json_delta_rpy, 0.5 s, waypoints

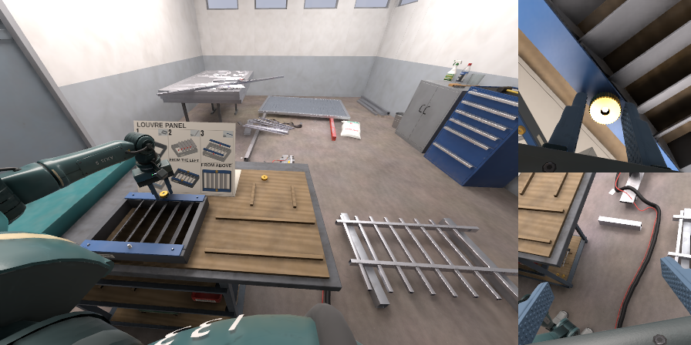R 348 -391 289, 53 48 -70, 64 -77 -5, 110. L 439 518 83, 0 0 -100, -83 56 0, 36. Base. Camera 111 28 538, 75 26 -61, 32 -95 0

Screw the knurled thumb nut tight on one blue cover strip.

{"right": {"position": {"x": -0.1, "y": -0.1, "z": 0.0}}, "left": {"position": {"x": 0.2, "y": -0.6, "z": 0.2}, "rotation": {"roll": 0.0, "pitch": 0.0, "yaw": 64.9}}}
